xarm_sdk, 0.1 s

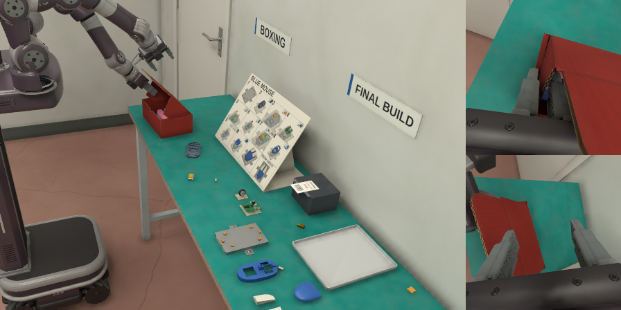R 533 -16 1085, 49 48 -72, 83 -2 55, 72. L 512 74 921, 68 10 -73, 17 -98 3, 17. Base. Camera 84 -1668 1698, 37 77 -52, 92 -40 6
right.set_servo_cartesian([533.2, -16.2, 1084.9, 142.5, -24.4, 106.0])
right.set_gripper_position(649)
left.set_servo_cartesian([512.3, 73.9, 920.7, 177.7, -43.2, 11.6])
left.set_gripper_position(154)
base.move(0.0, 0.0, 0.0)

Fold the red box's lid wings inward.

right.set_servo_cartesian([533.3, -5.8, 1084.5, 141.9, -24.4, 107.8])
left.set_servo_cartesian([510.9, 74.5, 921.4, 177.7, -43.1, 11.6])
left.set_gripper_position(159)
